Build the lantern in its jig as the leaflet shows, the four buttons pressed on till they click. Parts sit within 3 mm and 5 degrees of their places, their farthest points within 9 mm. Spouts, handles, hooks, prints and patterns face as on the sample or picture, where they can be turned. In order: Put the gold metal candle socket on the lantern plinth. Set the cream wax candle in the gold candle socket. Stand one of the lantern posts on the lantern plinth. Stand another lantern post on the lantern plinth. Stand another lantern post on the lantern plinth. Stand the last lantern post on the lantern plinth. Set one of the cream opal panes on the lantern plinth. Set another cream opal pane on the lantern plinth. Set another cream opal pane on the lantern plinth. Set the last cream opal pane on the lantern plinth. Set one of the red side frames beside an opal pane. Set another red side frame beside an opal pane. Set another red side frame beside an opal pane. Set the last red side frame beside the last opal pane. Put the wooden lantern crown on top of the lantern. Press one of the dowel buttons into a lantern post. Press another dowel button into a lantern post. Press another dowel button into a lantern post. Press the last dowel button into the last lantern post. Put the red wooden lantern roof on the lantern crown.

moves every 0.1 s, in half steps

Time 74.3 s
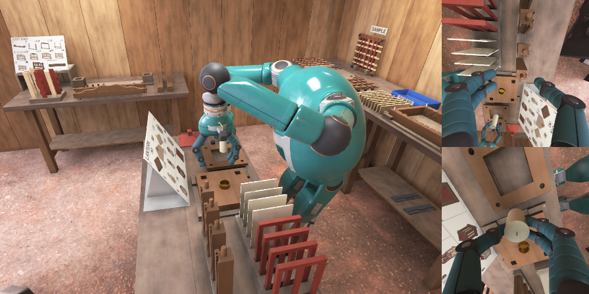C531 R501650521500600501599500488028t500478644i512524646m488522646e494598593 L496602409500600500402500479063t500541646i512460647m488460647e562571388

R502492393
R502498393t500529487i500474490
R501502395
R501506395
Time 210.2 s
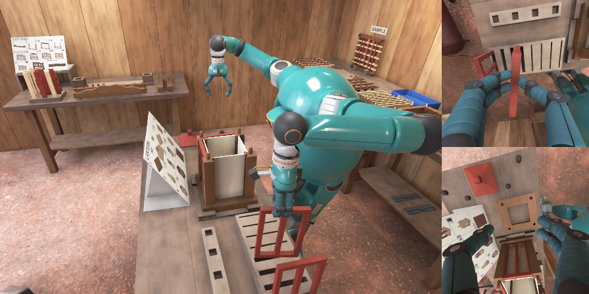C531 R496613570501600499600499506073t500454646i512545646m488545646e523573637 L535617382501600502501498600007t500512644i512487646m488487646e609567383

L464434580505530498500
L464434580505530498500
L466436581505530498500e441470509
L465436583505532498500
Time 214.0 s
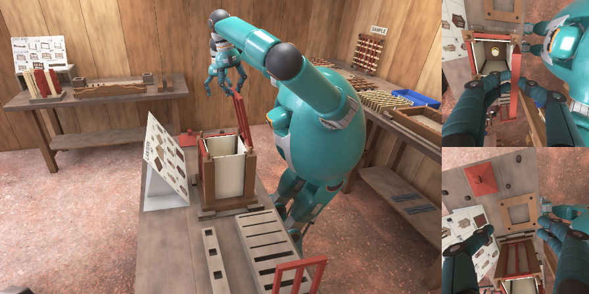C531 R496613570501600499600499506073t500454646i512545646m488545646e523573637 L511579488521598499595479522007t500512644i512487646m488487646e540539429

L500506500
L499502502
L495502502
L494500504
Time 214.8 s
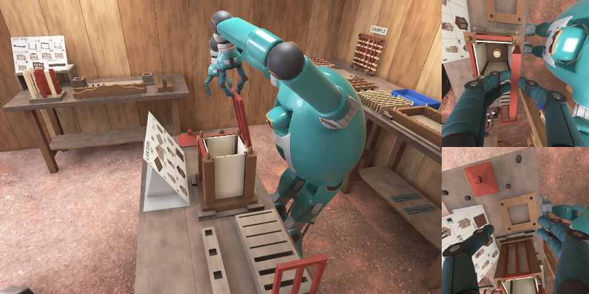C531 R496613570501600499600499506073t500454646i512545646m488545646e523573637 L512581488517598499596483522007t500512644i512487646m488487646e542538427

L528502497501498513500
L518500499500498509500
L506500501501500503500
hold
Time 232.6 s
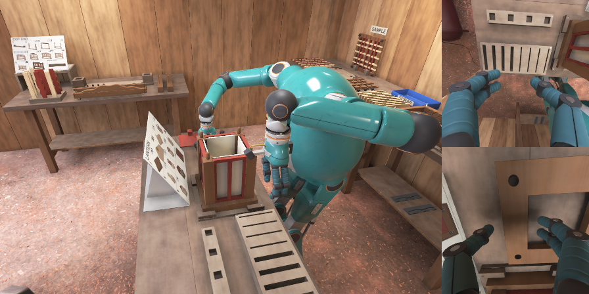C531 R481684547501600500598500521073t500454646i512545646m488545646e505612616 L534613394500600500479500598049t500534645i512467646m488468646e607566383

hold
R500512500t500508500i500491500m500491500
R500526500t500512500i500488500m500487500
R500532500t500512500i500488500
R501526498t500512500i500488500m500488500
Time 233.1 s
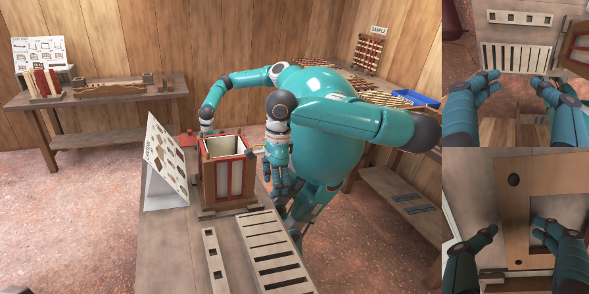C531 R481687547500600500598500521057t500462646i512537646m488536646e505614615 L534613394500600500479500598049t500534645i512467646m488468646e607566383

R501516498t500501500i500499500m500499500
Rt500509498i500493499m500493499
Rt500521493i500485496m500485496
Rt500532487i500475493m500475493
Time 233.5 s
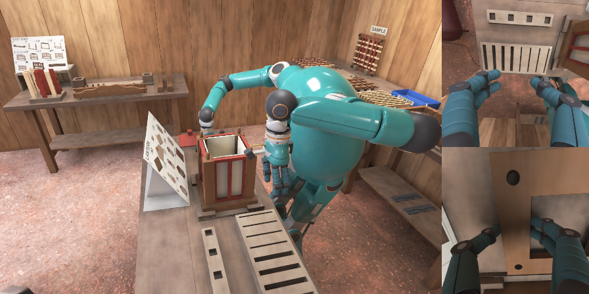C531 R481690547501600500598500521045t500469645i512531646m488531646e506616615 L534613394500600500479500598049t500534645i512467646m488468646e607566383

Rt500532487i500475492m500475492
Rt500532487i500474492m500474492
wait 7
R500486500
R500470500
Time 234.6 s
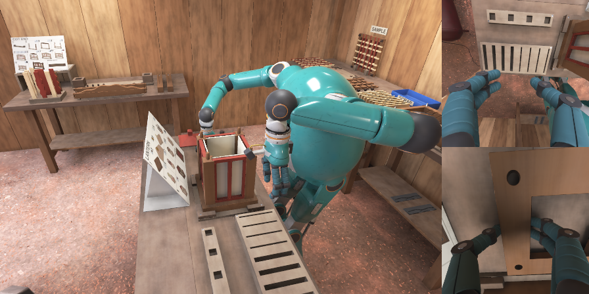C531 R481690547501600500598499521041t500471645i512530646m488530646e505615615 L534613394500600500479500598049t500534645i512467646m488468646e607566383

R500448500
R503432499
R504412495499500497500
R505398494
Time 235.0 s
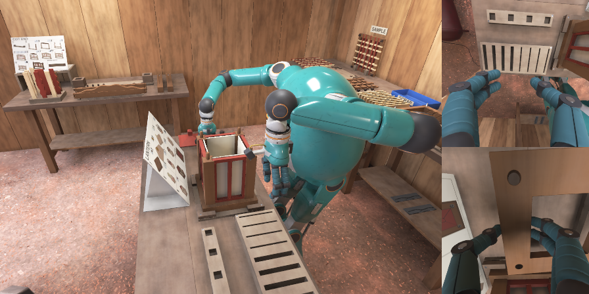C531 R481676547500600499598500521041t500471644i512530646m488530646e505608617 L534612394500600500479500598049t500534645i512467646m488468646e607566383

R509394491
R512396488502500496500
R513398486
R513396486e489448486
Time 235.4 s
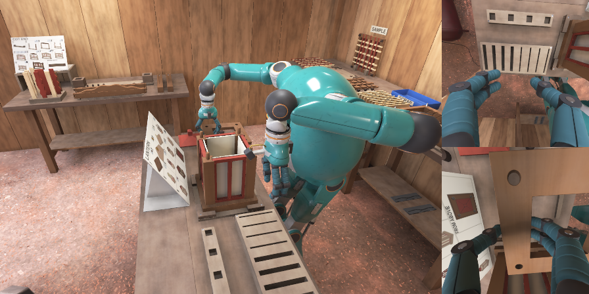C531 R484653544501600500598500521041t500472644i512530646m488530646e502598616 L534613394500600500479500598049t500534645i512467646m488468646e607566383

R512398483e488446483
R512398479e486450474
R512402468500498496500e482456463
R509404456e481444454
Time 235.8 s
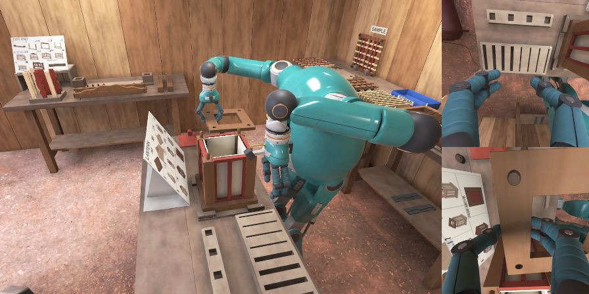C531 R486631540501600499598499522041t500472644i512530646m488530646e500587611 L534612394500600500479500598049t500534645i512467646m488468646e607566383

R507416442502500496500t500530488i500473491m500473491e479438440
R503428429e480436427
R499450414e481446417
R495464404e480464408
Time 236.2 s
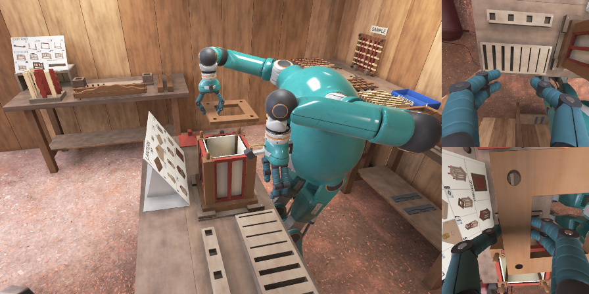C531 R487616525502600500598498522041t500471644i512530646m488530646e495574596 L534612394500600500479500598049t500534645i512467646m488468646e607566383

R493478398e482482400
R491484397499500497500e489490398
R491488399e496490397
R491494399e503492396
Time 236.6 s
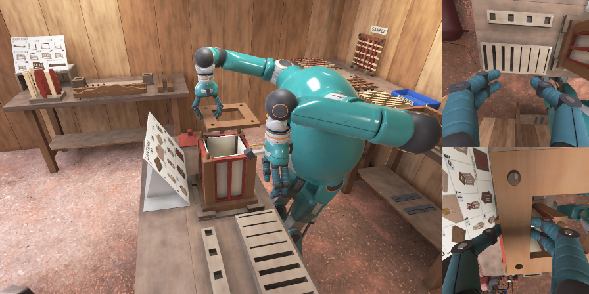C531 R485612503503600500598497522041t500471644i512530646m488530646e493571574 L534612394500600500479500598049t500534645i512467646m488468646e607566383

R487500398e508500394
R486502399e516498396
R488514415501500498500e519504410
R490518434e518506431
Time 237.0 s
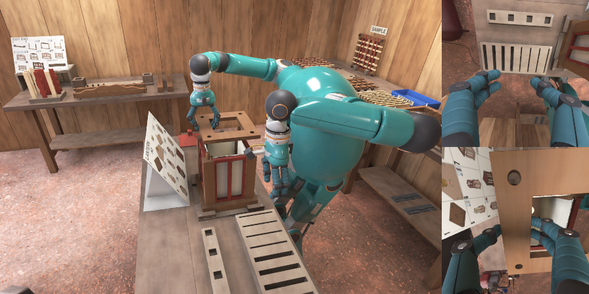C531 R483613483503600500598497522041t500471644i512530646m488530646e496571552 L534613394500600500479500598049t500534645i512467646m488468646e607566383

R494526464e509516467
R498524490498500499500e501514494
R499516502e498508505
hold
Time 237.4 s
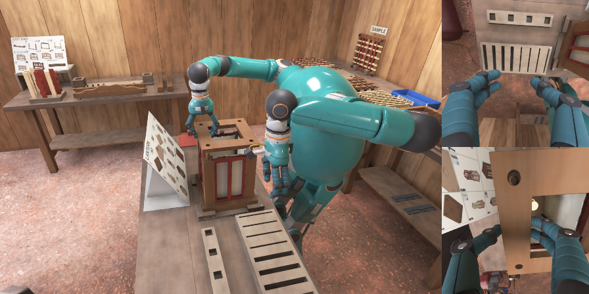C531 R482618477503600500598497521041t500471644i512530646m488530646e497573548 L534612394500600500479500598049t500534645i512467646m488468646e607566383

hold
R500496500499500497500
hold
hold
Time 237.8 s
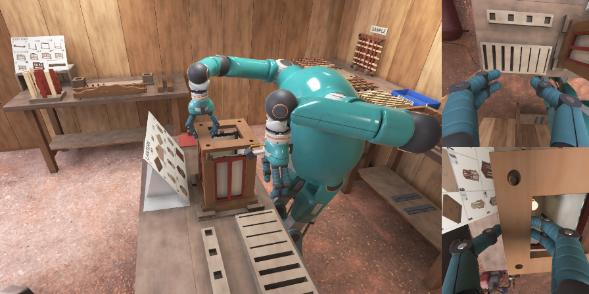C531 R482619477504600500598496522041t500471644i512530646m488530646e497573548 L534613394500600500479500598049t500534645i512467646m488468646e607566383

hold
hold
R500502500
R500506500
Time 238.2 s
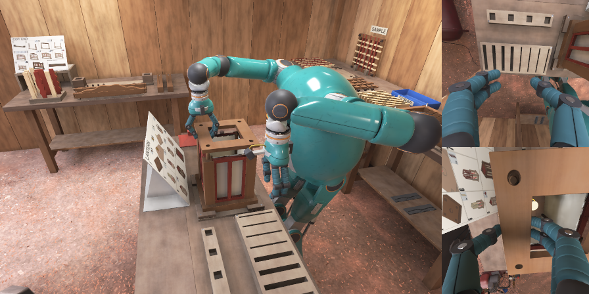C531 R481619477504600499598496521041t500471644i512530646m488530646e497574548 L534613394500600500479500598049t500534645i512467646m488468646e607566383

R500510500500500496500
R500510500
R500508500t500529489m500472491
R500508500
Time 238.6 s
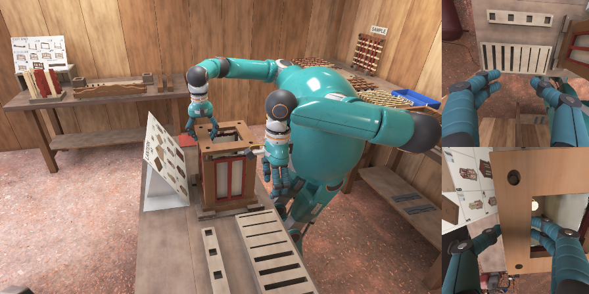C531 R481621477505600499598495521041t500471644i512530646m488530646e497575548 L534613394500600500479500598049t500534645i512467646m488468646e607566383

R500510500
R502512501
R502510501
R500510500
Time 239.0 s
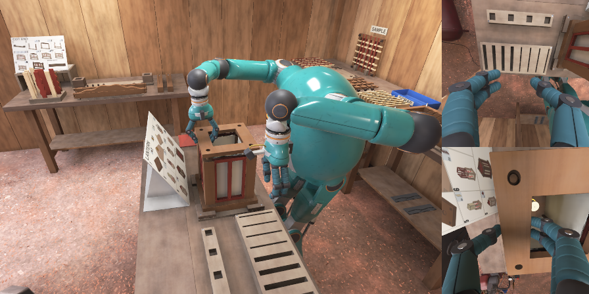C531 R481624477505600499598495521041t500471644i512530646m488530646e496577548 L534613394500600500479500598049t500534645i512467646m488468646e607566383

R500510500
R500510500
R500508500
R500508500
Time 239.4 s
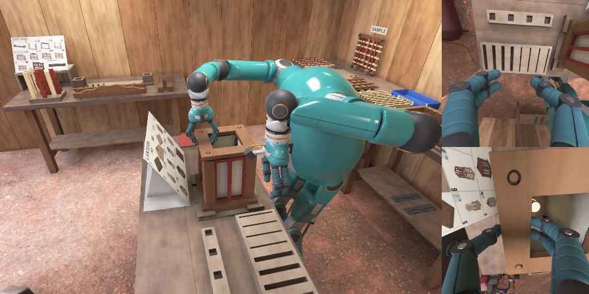C531 R481627477505600499598495521041t500471644i512530646m488530646e496578548 L534613394500600500479500598049t500534645i512467646m488468646e607566383

R502510501
R502510501
R500510500
R500510500
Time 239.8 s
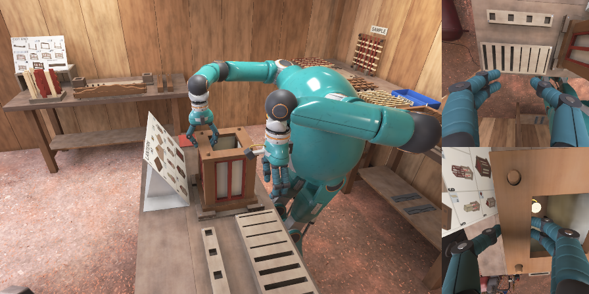C531 R481629477505600499598495521041t500471644i512530646m488530646e496580549 L534613394500600500479500598049t500534645i512467646m488468646e607566383

R500510500
R502510501
R500498500
hold
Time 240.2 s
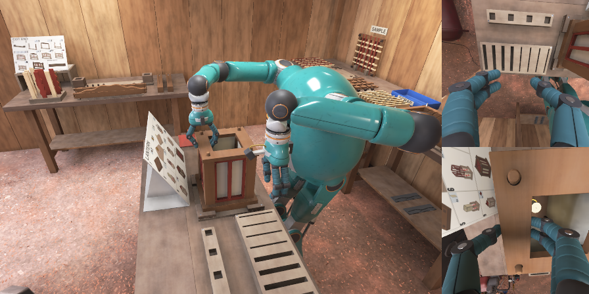C531 R481629477505600499598495521041t500471644i512530646m488530646e496580549 L534613394500600500479500598049t500534645i512467646m488468646e607566383

hold
hold
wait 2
Rt500527491i500475492m500475491
R502496501500500500500t500512497i500488497m500488497
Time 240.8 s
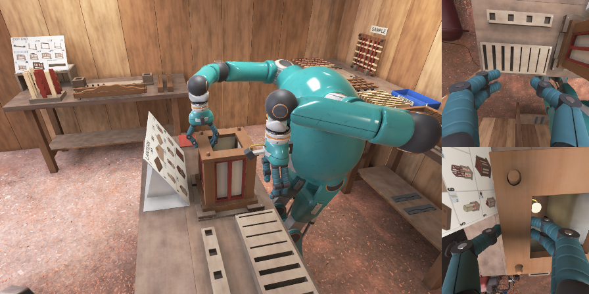C531 R481629477505600499598495521042t500471644i512530646m488530646e496580549 L534613394500600500479500598049t500534645i512467646m488468646e607566383

R502484501t500499500i500501500m500501500
R501466503t500498500i500502500m500502500
R502446510501502498500t500498500i500503500m500503500
R505438524500504500500t500497500i500504500m500504500
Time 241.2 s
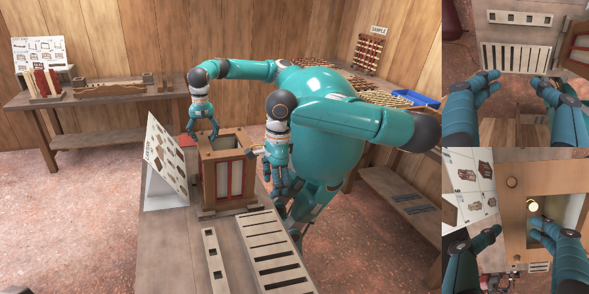C531 R482621478505600499598495521047t500468645i512532646m488532647e496577549 L534612394500600500479500598049t500534645i512467646m488468646e607566383

R512454556500506500500t500494500i500506500m500506500
R518480587500506500500t500494500e481490590
R520500601500506500500t500495501e483500606
R521506604500506500500e491506608
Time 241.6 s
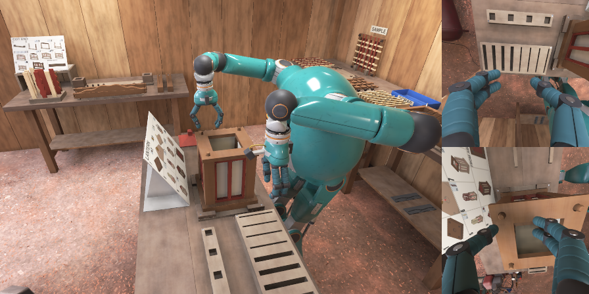C531 R485617494504600499599497517057t500463645i512537646m488537647e493574566 L534613394500600500479500598049t500534645i512467646m488468646e607566383

R522514602501506498500e496512606
R520520601501506498500e504512603
R521530599501506498500e509516601
R519530599502506501500
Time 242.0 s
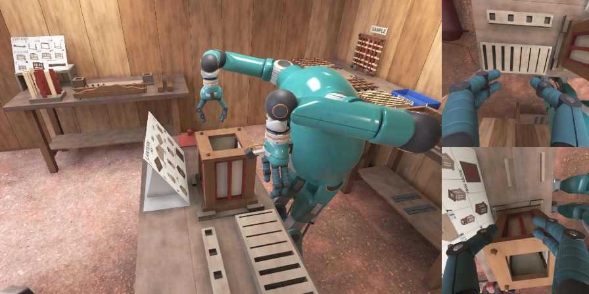C531 R490622518504600498599497512059t500461646i512537646m488537647e493576589 L534613394500600500479500598049t500534645i512467646m488468646e607566383

R517540598502506501500
R516540595500506500500
R515544592500506500500
R515546592502506501500
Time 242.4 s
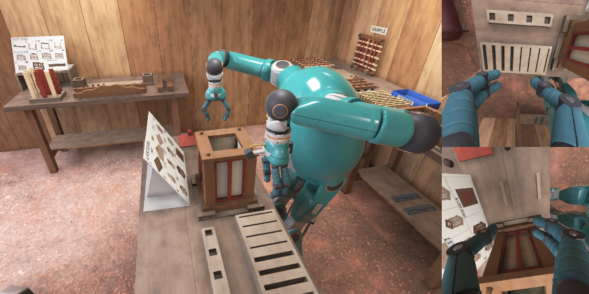C531 R494631539503600499600497507059t500461646i512537646m488537647e500581610 L534612394500600500479500598049t500534645i512467646m488468646e607566383

R514548590502506501500
R513550592500506500500e561502584
R512552591500506500500e567496581
R512554591500506500500
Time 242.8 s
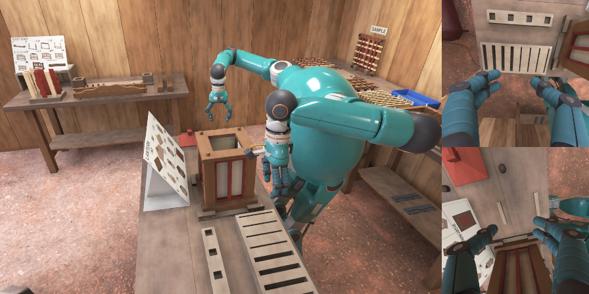C531 R497642559502600499600498502059t500461646i512537646m488537647e513582629 L534612394500600500479500598049t500534645i512467646m488468646e607566383

R510554590500506500500
R508554589502506501500
R506556588502506501500
R506558588502506501500
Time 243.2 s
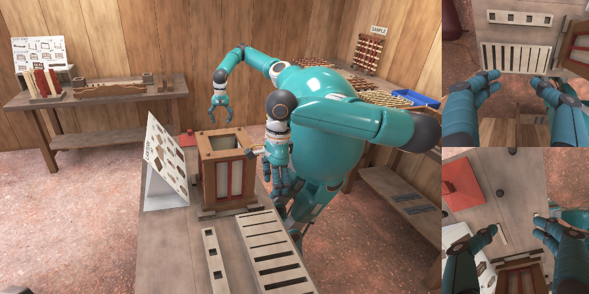C531 R499654578502600499600498498059t500461646i512537646m488537647e528580642 L534613394500600500479500598049t500534645i512467646m488468646e607566383

R504558588500506500500
R503558587500506500500
R503560587502506501500
R501560586501506503500
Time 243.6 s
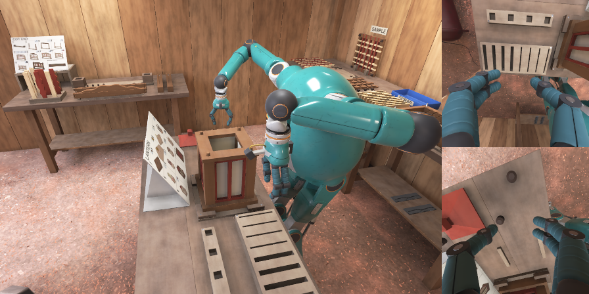C531 R499667597501600499600499493059t500461646i512537646m488537647e540576648 L534613394500600500479500598049t500534645i512467646m488468646e607566383

R501560586501506503500
R502560584500506500500
R501556575500506500500
R501552562502506501500
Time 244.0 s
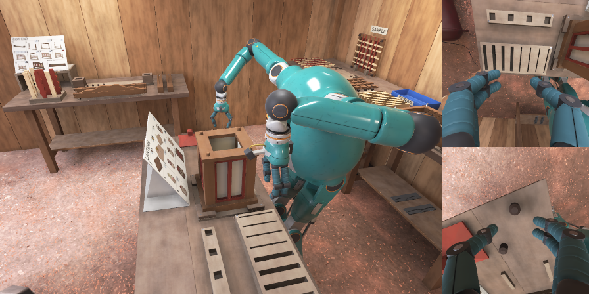C531 R499679614501600499599499489059t500461646i512537646m488537647e545575649 L534613394500600500479500598049t500534645i512467646m488468646e607566383

R501542538
R501534512
R498518499
hold
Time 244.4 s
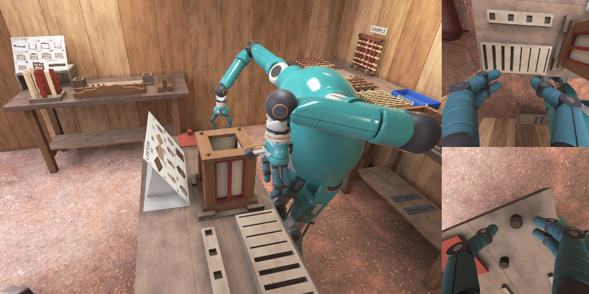C531 R499685617501600500599499488059t500461646i512537646m488537647e544578650 L534613394500600500479500598049t500534645i512467646m488468646e607566383

hold
hold
hold
R501512498t500509500i500492500m500492500
R501524498t500512500i500488500m500488500
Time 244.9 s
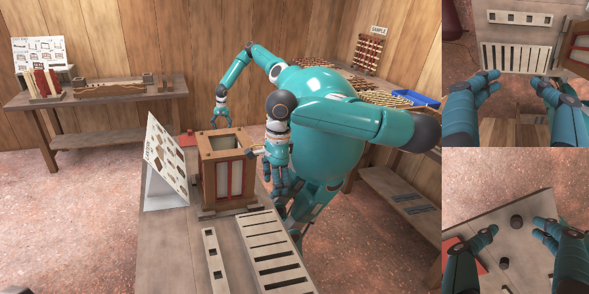C531 R499686617500600500599500488057t500462646i512537646m488537647e543578650 L534612394500600500479500598049t500534645i512467646m488468646e607566383

R501530498t500512500i500488500m500488500
R500524500t500512500i500488500m500488500
R502514501t500513500i500488500m500488500
Rt500513500i500488500m500488500
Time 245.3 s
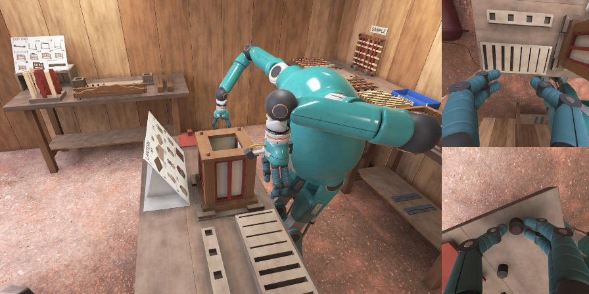C531 R499691617500600500599500488023t500480646i512520647m488520647e541582649 L534613394500600500479500598049t500534645i512467646m488468646e607566383

Rt500504498i500498499m500497499
Rt500513494i500490496m500490496
Rt500524487i500482492m500482492
Rt500530483i500476489m500476489
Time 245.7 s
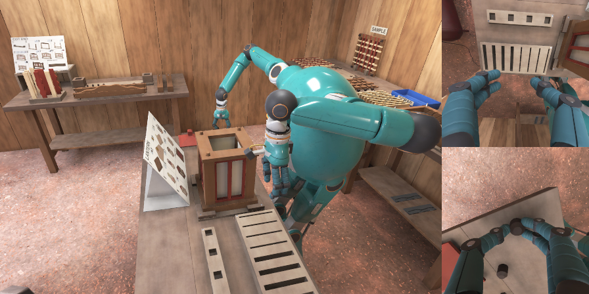C531 R499691617500600500599500488016t500484644i512517646m488517646e541582649 L534613394500600500479500598049t500534645i512467646m488468646e607566383

Rt500528485
hold
hold
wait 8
R499486497
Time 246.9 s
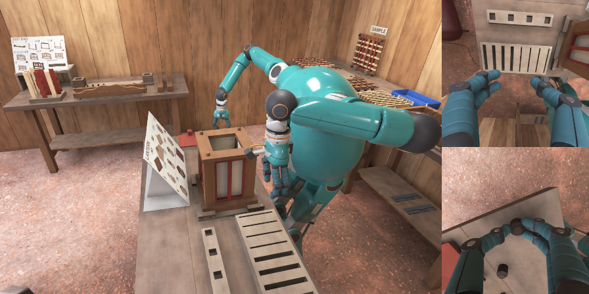C531 R499691617501600500599499488015t500485644i512517646m488517646e541582649 L534613394500600500479500598049t500534645i512467646m488468646e607566383

R500470491
R500456471
R502448448
R502438433
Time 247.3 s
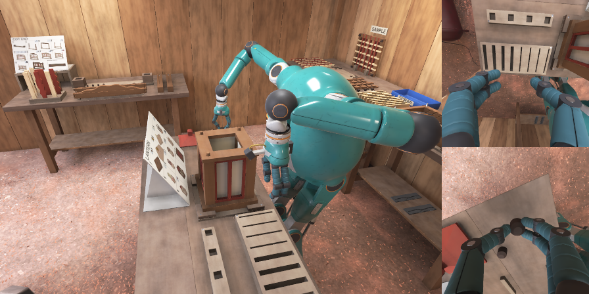C531 R500681609500600500599500488015t500485644i512517646m488517646e543578649 L534612394500600500479500598049t500534645i512467646m488468646e607566383

R501434424
R502432422
R502432422
R504432423e471498487
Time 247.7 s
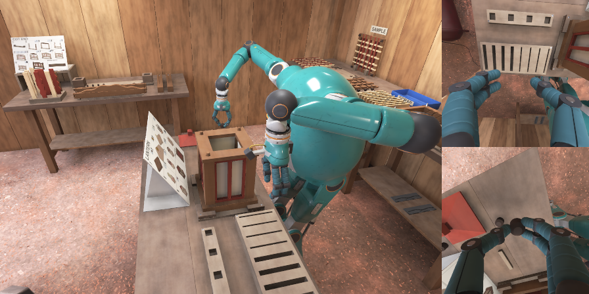C531 R500666592500600500599500488015t500485644i512517646m488517646e540577648 L534613394500600500479500598049t500534645i512467646m488468646e607566383

R503434420
R503434420
R505438421
R503434420
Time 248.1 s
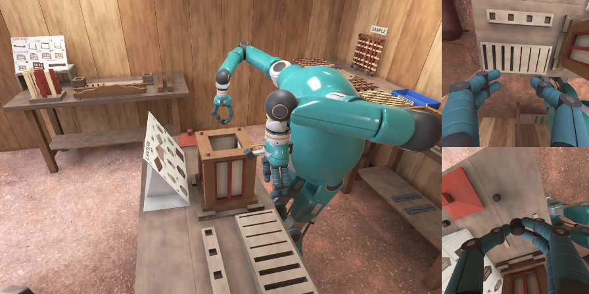C531 R501654577501600500599499488015t500485644i512517646m488517646e530579643 L534613394500600500479500598049t500534645i512467646m488468646e607565383

R506434419
R506436419
R507438417
R507440416e431494434
